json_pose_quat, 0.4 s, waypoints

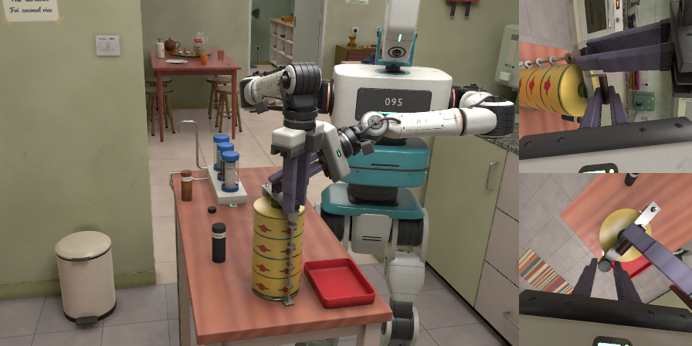R 595 -259 252, 0 0 -100, -87 50 0, 35. L 528 -300 266, 41 -81 -42, 20 -37 91, 15. Base. Camera 1557 -257 682, -93 -7 -36, -9 100 3
{"right": {"position": [0.595, -0.259, 0.252], "rotation": [0.000, 0.500, -0.866, 0.002], "gripper": 0.035}, "left": {"position": [0.528, -0.300, 0.266], "rotation": [0.522, 0.820, 0.199, 0.122], "gripper": 0.015}, "base": [0.000, 0.000, 0.000]}

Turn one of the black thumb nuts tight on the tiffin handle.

{"right": {"rotation": [0.001, 0.819, -0.574, 0.000]}, "left": {"position": [0.528, -0.301, 0.267], "rotation": [0.523, 0.820, 0.197, 0.124], "gripper": 0.010}}
